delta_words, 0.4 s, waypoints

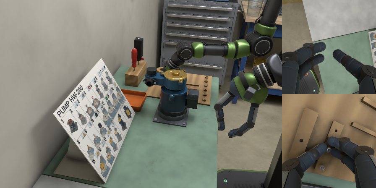R 176 715 1234, 16 95 26, 95 -22 23, 3, tips 0 -12 146, 12 7 146, -12 9 147. L 233 447 569, -36 91 -23, -83 -20 51, 13, tips 0 15 145, 12 -14 147, -12 -15 147. Base. Camera 740, 1 52 85, 100 -2 0

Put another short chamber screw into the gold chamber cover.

R right 1 up 3 tipaway 0 close 3t500503499i500499501m500499500 L right 0 tipright 1 close 1t500499499i500500500m500500500 B500500500
